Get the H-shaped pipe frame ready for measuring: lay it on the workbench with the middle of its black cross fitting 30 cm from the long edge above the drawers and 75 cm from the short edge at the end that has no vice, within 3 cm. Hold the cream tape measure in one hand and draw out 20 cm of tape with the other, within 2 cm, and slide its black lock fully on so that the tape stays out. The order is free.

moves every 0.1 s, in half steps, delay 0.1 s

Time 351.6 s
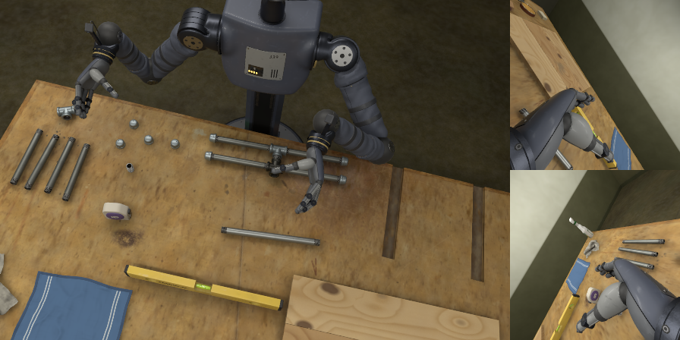C563 R401767436541516410411531466096t515488623i521606624m504606625r487607622l472604602e422827514 L536759368416509447447480582096t515512623i521394624m504394625r487393622l472396602e617807427

hold
R500496500 L500496500
R500488500e500488500 L500488500e500488500
R500476500e502476500 L500476500e502474502
R500464500e502464500 L500464500e502464502
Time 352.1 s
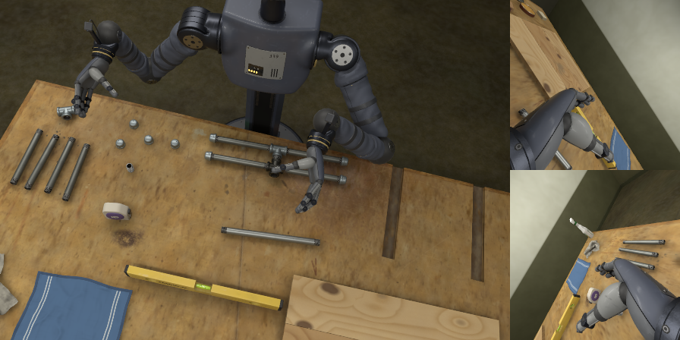C563 R401764436541516410411531466096t515488623i521606624m504606625r487607622l472604602e422824514 L536756368416509447447480582096t515512623i521394624m504394625r487393622l472396602e617804426

R502456502e498456500 L500456502e498458498
R500446500e488450498 L500448502e495454493
R500452500e492454499 L500452500e497456495
R500460500e500460500 L500458498e500460500
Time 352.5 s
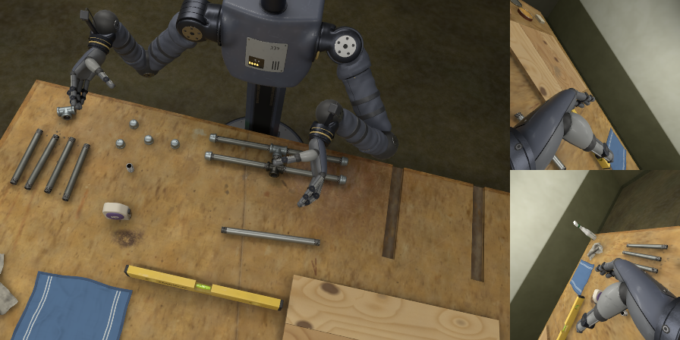C563 R401755436541516410411531466096t515488623i521606624m504606625r487607622l472604602e421816514 L536746368416509447447480582096t515512623i521394624m504394625r487393622l472396602e616797425

R500462500e502462500 L502462500e502460502
R502460500e500460500 L502460502e502460500
R502458500e498460500 L500460500e500460500
R500462500e502462500 L500462500e500462502
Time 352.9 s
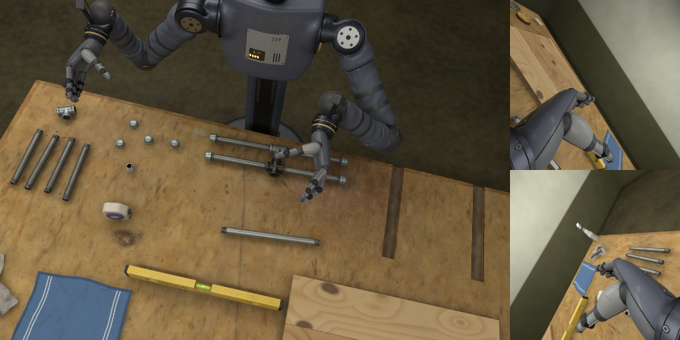C563 R402745436541516410411531466096t515488623i521606624m504606625r487607622l472604602e420804514 L536736368416509447447480582096t515512623i521394624m504394625r487393622l472396602e616785425

R498464500e504462501 L500462500e500462502
R500460500e500460500 L500458500e500460500
R500458500e500460500 L500458500e500460500
R500460500e502460500 L500462500e502460502
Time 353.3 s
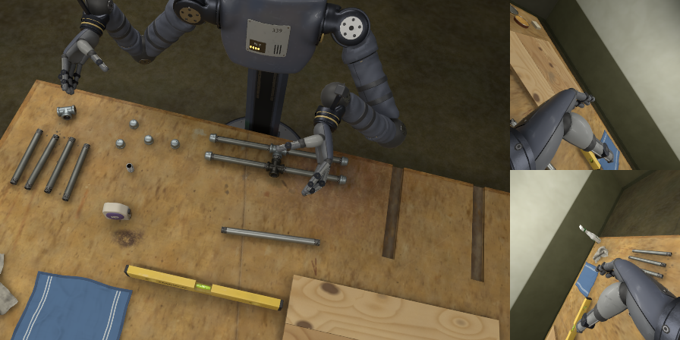C563 R401737436541516410411531466096t515488623i521606624m504606625r487607622l472604602e421798514 L536728368416509447447480582096t515512623i521394624m504394625r487393622l472396602e616779425

R500460500e502460500 L500462500e502460502
R502458502e500460500 L500458500e500458500
R502462502e504462501 L500462500e502460502
R500472500e514468502 L500472500e505466509
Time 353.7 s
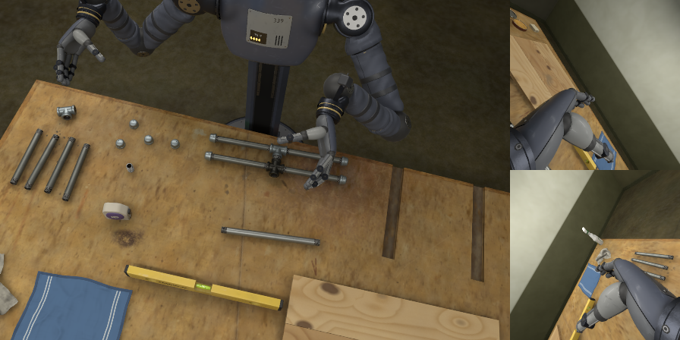C563 R401727436541516410411531466096t515488623i521606624m504606625r487607622l472604602e421786514 L536718368416509447447480582096t515512623i521394624m504394625r487393622l472396602e617767426

R500484500e512480502 L502484500e503480507
R500494500 Le502494502
hold
L498498500
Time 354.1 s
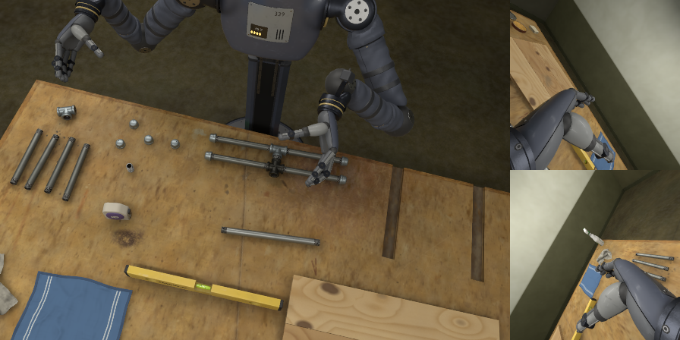C563 R401725436541516410411531466096t515488623i521606624m504606625r487607622l472604602e422784514 L536717368416509447447480582096t515512623i521394624m504394625r487393622l472396602e617765427

hold
hold
hold
Ri498500500m500487500r500495501
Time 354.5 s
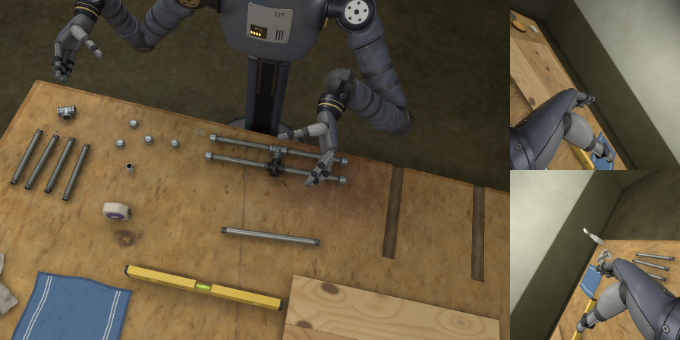C563 R401725436541516410411531466096t515488623i521606624m504606625r487607622l472604602e422784514 L536716368416509447447480582096t515512623i521394624m504394625r487393622l472396602e617765427

Ri496500500m500461491r500472499l501485506
Ri495500500m501444468r501440477l505454502
Rm502454454r502442452l507437477
Ri498500500m502478460r505467448l506453454
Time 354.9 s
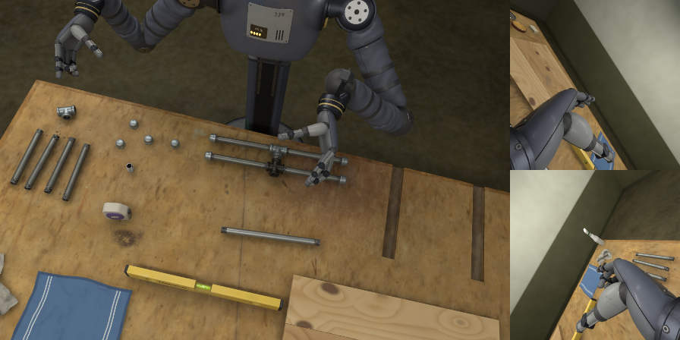C563 R401725436541516410411531466077t515488623i517605624m505556605r485558611l473571608e422784514 L536716368416509447447480582096t515512623i521394624m504394625r487393622l472396602e617765426

Rr502492471l504483460
Rl500499479
Rr500500498l501500496
Rr500501496l501500496
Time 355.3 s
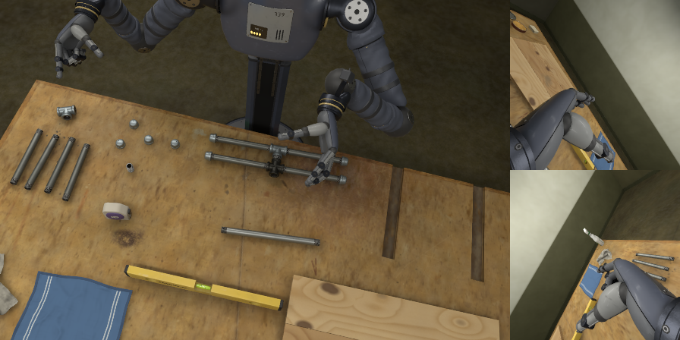C563 R401725436541516410411531466072t515488623i515605624m506544575r490540570l478538562e422784514 L536716368416509447447480582096t515512623i521394624m504394625r487393622l472396602e617765426

Li499500500m500513500r500505501
Rr500500498l500500498 Li496500500m500539491r500528499l501515506
Rl500500499 Li495500500m501556468r501560478l505546502
Li495500500m502546454r502558452l507563477
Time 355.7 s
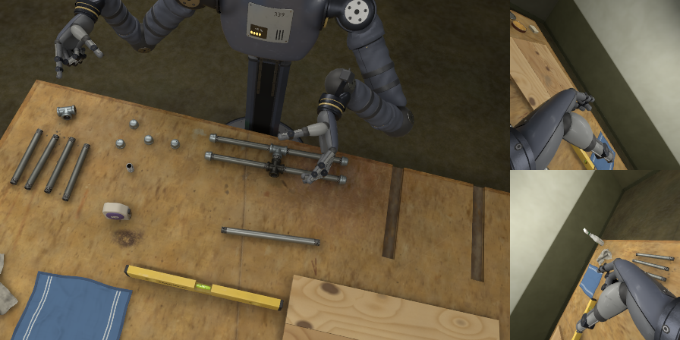C563 R401725436541516410411531466072t515488623i515605624m506544575r490540566l479539560e422784514 L536716368416509447447480582083t515512623i518394624m504434614r486427619l473415609e617765426

Lm502522460r504533448l506547454
Lr502508467l504518458
Li500499500l500500480
Lr500500498l501500496
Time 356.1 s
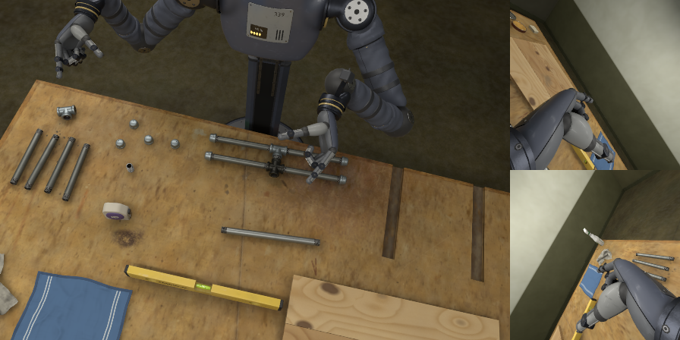C563 R401725436541516410411531466072t515488623i515605624m506544575r490540566l479539559e422784514 L536716368416509447447480582072t515512623i515395624m506456575r490460568l479462564e617765426

Rt500502500i500499500 Lt500499500i500505501r500500499l500500497
R503504494499498504500t500510501i500491501 L507506495t500490502i500512502
R508510487499494508500t500513501i500488501 L518516489498502500500t500488501i500512501l500499498
R514516476496490513500t500513499i500484495 L532528481t500486499i500507499
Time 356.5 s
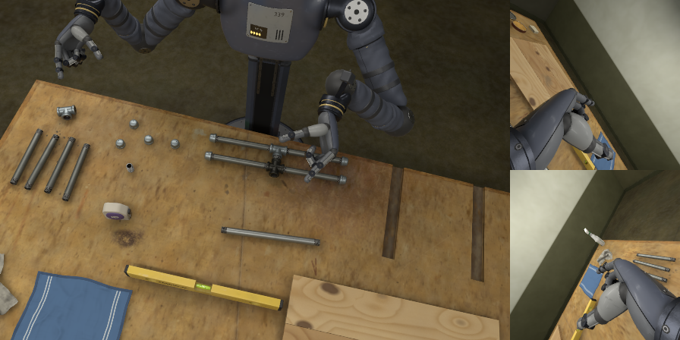C563 R402726435542517411411528464059t515497624i516597625m506544575r490540566l479539559e423785514 L537718367415509448447480583058t515504625i515407627m506456575r490460566l478461560e619765429

R520524465495486519500t500512493i500486489 L543536477498504502500t500489494
R526530458493482525500t500513485i500486484 L544542479496504501500t500489488i500507489
R528534454493480527500t501511485i501491488 L544544483496504499500t501489484i501511482e555500558
R528536454493480529500t500504491i500497493 L543544485496504499500t501489488i501510484
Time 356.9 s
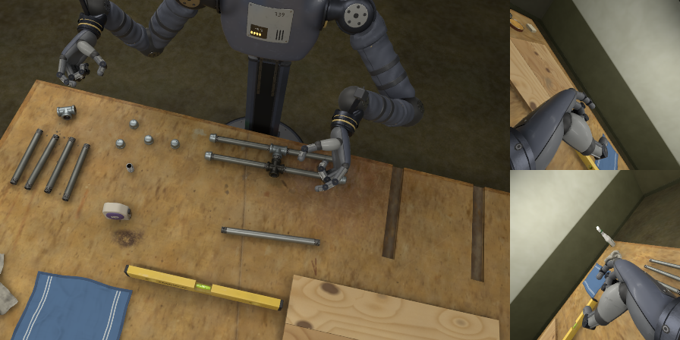C563 R407732427549521415413513453034t516512614i516579611m506544575r490540566l479539559e428788513 L545726363414508450449482584039t516490616i515416620m506456575r490460566l479461560e627767437

R530536457493478529500t500501497i500501500 L545546490496504499500t501487493i501509491
R532536459493478529500t500509497i501494498m500500498r500500498l500501499 L544548494496504499500i501510498
R533534461493480529500t500503498i500498500m500499500r500501500l500500501 L543548498496506501500t501490499i501511500
R537534464493480529500t500507498i501493497m500499499r500500499l500500499 L542548505496506501500t500499499i501502499m500500499r500500499l500500499
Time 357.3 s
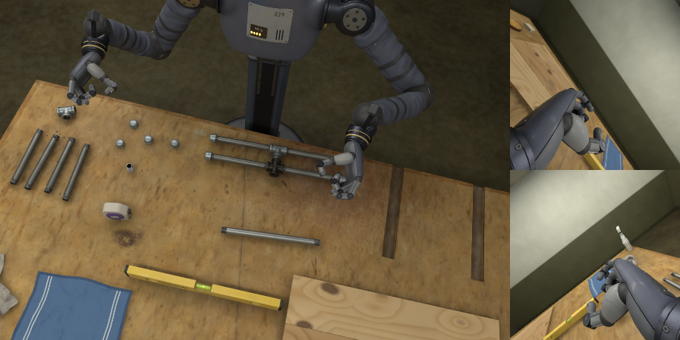C563 R414740418557529423422491439025t516519607i517574607m506544574r490540565l479539559e434791513 L555736361412507453452485587019t517476606i517429608m506456575r490460566l479461560e638766450

R539534466493478529500t500498500i499502501m500500501r500500501l500500501 L539548511496504499500t499505500i500499500m500501500r500499500l501500500
R538534470493478529500 L535548518496504499500t500499500i500503500
R539534472491480529500 L534548526496504499500t500498500e524490559
R541536475491480529500i500501500 L531546532496504501500e520492560
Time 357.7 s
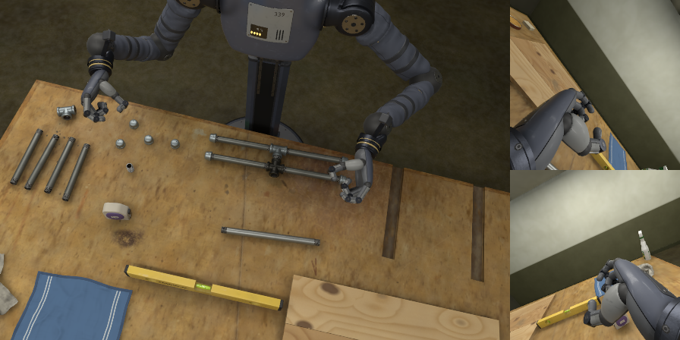C563 R423748410562538431437471428026t516519607i516575608m506544574r490540566l478539560e436792513 L563747364410505456456488589016t517476606i517433608m506457574r490459566l479461560e645765463

R545534477493478529500 L526546535496504501500t500497500m500499500
R546534480493478529500 L524544539496504499500t501492498i502508497m500499498r500500498l500500499
R546534482493478529500 L521542542498504500500t500501500i500501500m500500499r500501500
R547534486493478529500 L519540544498504500500t500501501i499498501m500500501l499500500
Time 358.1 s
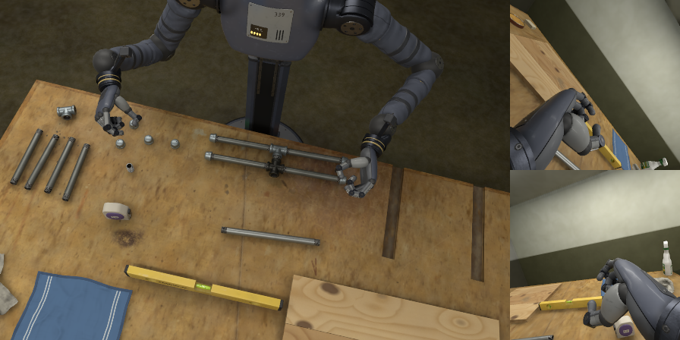C563 R433756405563548439458455421026t516518607i516575608m506544574r490540566l478539560e437792513 L570757372409504459459490590007t517469605i518439606m506456573r490459565l479461559e648764477

R551534489493480529500 L518538548496504501500t500502501m500500501r500500501l500500501
R553534489493480529500e507502497 L516536549496504501500i500498500
R554534491493478529500e505502495 L513534551498504500500
R554534495493478529500 L511534553498504500500
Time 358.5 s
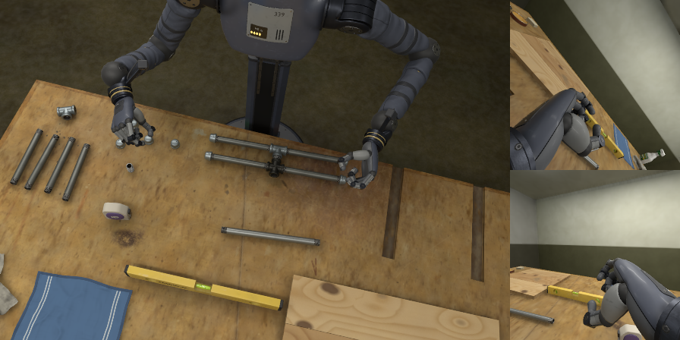C563 R446765403559561447486443419026t516518607i516575608m506544574r490540566l478539560e437792512 L574766384408503462462492592011t517471606i518435607m506456574r490460566l479461560e648763494

R555534498493478529500 L509532554496504499500
R559534500493478529500 L507530554
R560534505493480529500 L506530556498504502500
R562534507493480529500 L506530556498504502500
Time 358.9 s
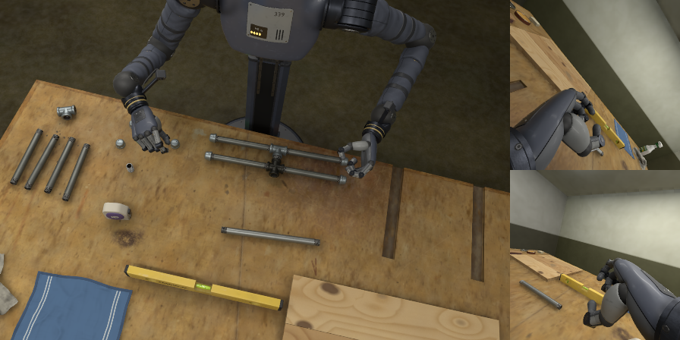C563 R457773402553570452510439422026t516518607i516575608m506544574r490540566l478539560e436792512 L575772395407502463463494593011t517471606i518435607m506456574r490460566l479461560e646762504

R564534507493478529500 L506528556498502500500
R563534509493478529500 L504526558498502500500
R565534514493478529500e507504497 L502526559498504500500
R568534518493478527500 L500526559498504500500
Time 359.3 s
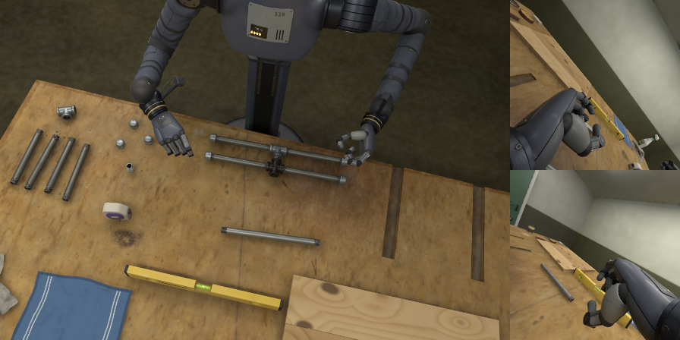C563 R472782405542580457540441430026t516518607i516575608m506544574r490540566l478539560e437792512 L577779410406502466466496594011t517471606i518435607m506456574r490460566l479461560e643757519

R570534519493478527500 L502524557498504502500
R571536521493478529500 L502524557e478484545
R571536523493478529500 L500524559498502500500
R572534527493478529500 L499524561496504499500
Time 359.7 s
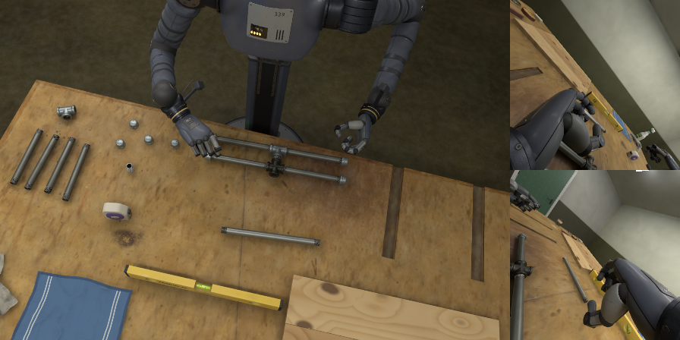C563 R488790409531586459563449442026t516518607i516575608m506544574r490540566l478539560e438793511 L577785423406501467467497594011t517471606i518435607m506456574r490460566l479461560e638753529

R576534532493478529500e525512496 L500522559
R578536532493480527500 L500522559e477480541
R579536534493480527500 L500522559498502502500e441502557
R580534539493478529500 L500520559e405518568
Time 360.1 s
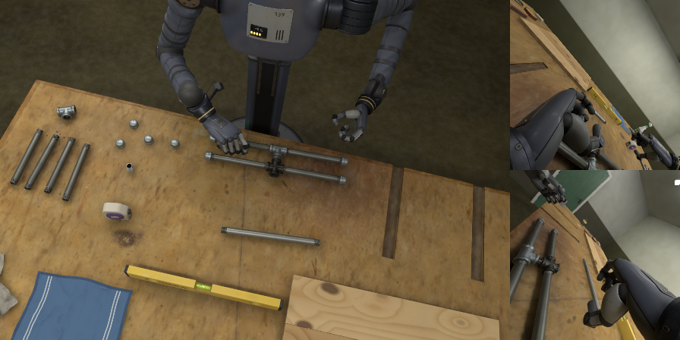C563 R503797415520589458580461454026t516518607i516575608m506544574r490540566l478539560e443795511 L577789435405501469469498595011t517471606i518435607m506456574r490460566l479461560e635750536

R580536543493478529500 L497520560498504500500e393518564
R580536543493478529500 L497520552e409514545
R583536545493478529500 L497518540e432510529
R582534543493480527500e530508489 L500510522500502500500e463506514
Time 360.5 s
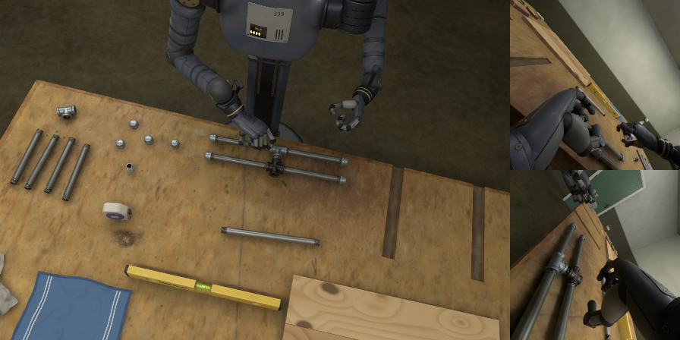C563 R523806426505589455594481472026t516518607i516575608m506544574r490540566l478539560e455798510 L577794448405500470470500595011t517471606i518435607m506456574r490460566l479461560e610753551

R576532542494480523500e511504472
R557524533495484517500e500500464
R537518521498490514500e503500472
R518510511e506500487
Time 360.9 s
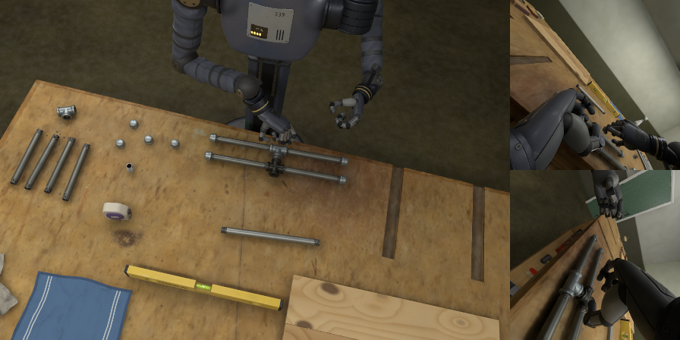C563 R535811432497587451598494483026t516518607i516575608m506544574r490540566l478539560e456799505 L577794449404500471471499596011t517471606i518435607m506456574r490460566l479461560e609754551

R507504505500498502500
hold
hold
R499510494 L500500500
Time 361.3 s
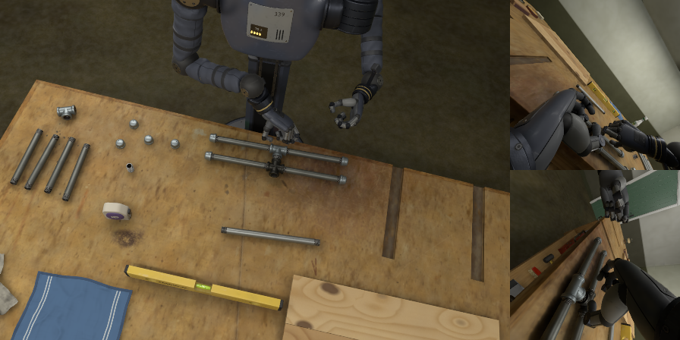C563 R537812433496587451599496485026t516518607i516575608m506544574r490540566l478539560e457799503 L577794449404500471471500596011t517471606i518435607m506456574r490460566l479461560e609754551

R499526486
R498540477502500498500
R497548473
R496546475
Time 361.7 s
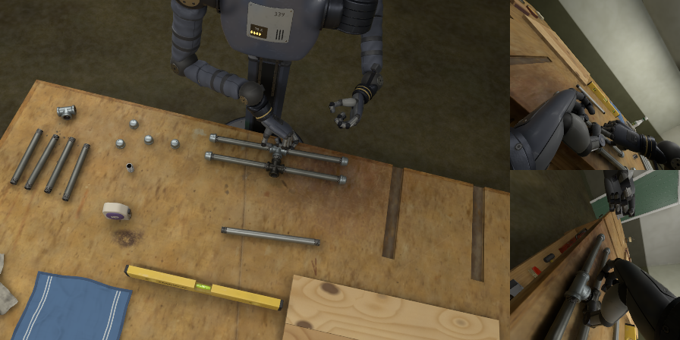C563 R536819429496588452599496485026t516518607i516575608m506544574r490540566l478539560e456799502 L577794449404500471471500596011t517471606i518435607m506456574r490460566l479461560e609753551

R498540479t501504500i501496500
R500530486t501505500i501495500
R500520490i501495500
Ri500495500
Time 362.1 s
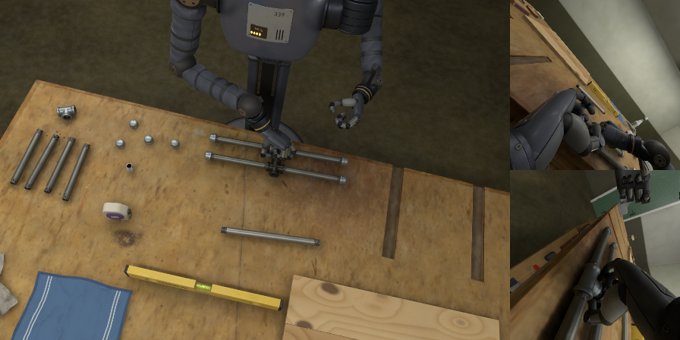C563 R536827425497588452599496485021t517522607i517571608m506544574r490540566l478539560e455798500 L577794449404500471471500596011t517471606i518435607m506456574r490460566l479461560e609753551

R500504498i500495500
Rt500501500i500495500
R500504498t500503500i500495500
Rt500504500i500500499 L500500500
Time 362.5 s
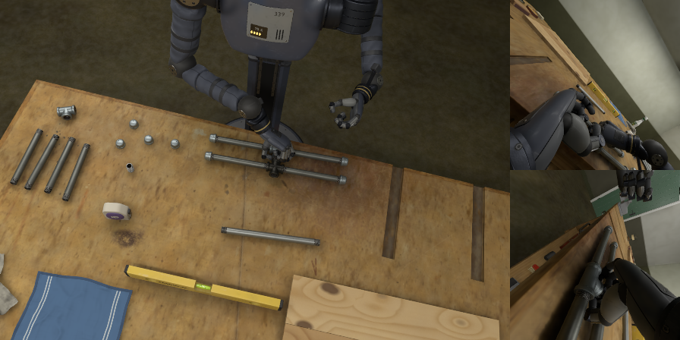C563 R536828425497588452599496485016t517524607i517566608m506544574r490540566l478539560e455798500 L577794449404500471471500596011t517471606i518435607m506456574r490460566l479461560e609753551

R498506498t500501499i500499499
Rt501508497i502491496m500500499r500500499l500500499
R498506498t502517493i503482491m500500497r500500497l501500497
Rt503523489i505478486
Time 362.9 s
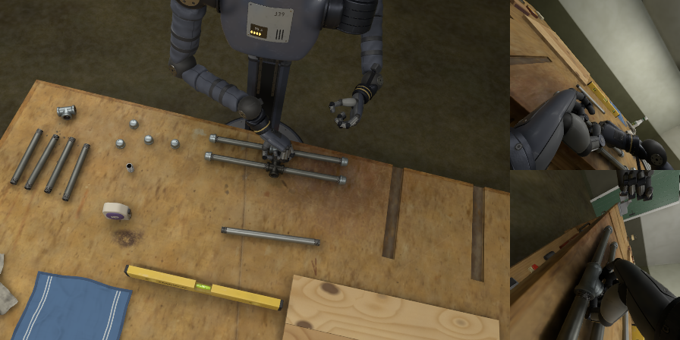C563 R536828424497587452599495485012t516527606i518564607m507544572r490540565l478539559e455798500 L577794449404500471471500596011t517471606i518435607m506456574r490460566l479461560e609753551

Rt503522490i504480488m500500497r500500497l501501497
Rt503522490m500500497r500500497l501500498
Rt503522490i504481488r500500497l500500498
Ri504480487m500500497r500500497l500500498
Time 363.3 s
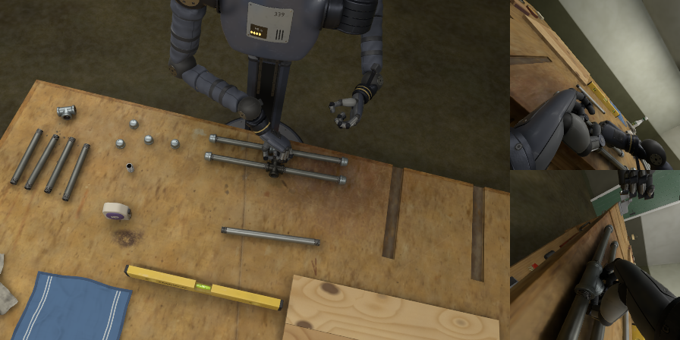C563 R536828424496587452599496485006t517532605i519560607m507545567r490540562l479540556e455798500 L577794449404500471471500596011t517471606i518435607m506456574r490460566l479461560e609753551

R502504502m500500497r500500497l500500498
R502502502
R502492502m500500498r500501498l500501498
R502478502
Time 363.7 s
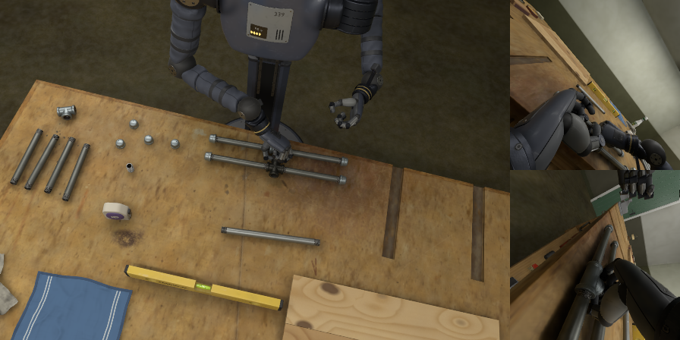C563 R536828424496588452599496485005t517532605i518560607m507545564r491540559l479540553e454798500 L577794449404500471471500596011t517471606i518435607m506456574r490460566l479461560e609753551

R502456500
R498434498t503520487i505479485r499501499l500501499
R482422487
R463418479e483494471
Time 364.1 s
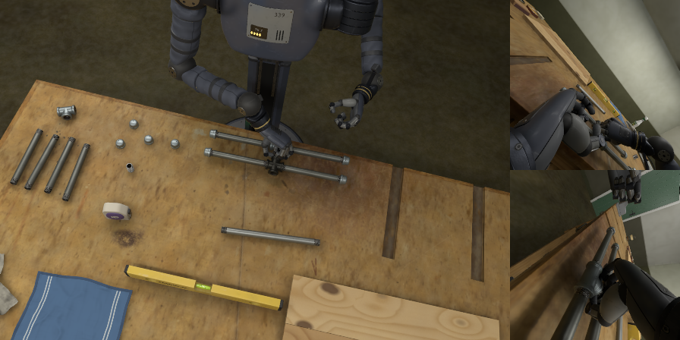C563 R535820424496588452599496485006t519531607i518561608m507545563r490541557l478541552e455798498 L577794449404500471471499596011t517471606i518435607m506456574r490460566l479461560e609753551

R445440466t501521486r500501499e467490470
R434470458500498500500e450484471
R425488452500498500500e444482474
R427488453
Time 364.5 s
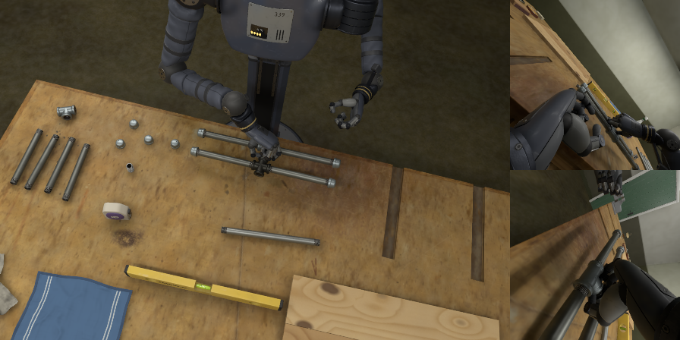C563 R522812415497588452599496486006t521531607i518560608m507545563r490542556l478542551e447796492 L577794448404500471471499596011t517471606i518435607m506456574r490460566l479461560e609753551

R429490455
R429490455500498500500
R427490454
R427490454t498521486r500501499
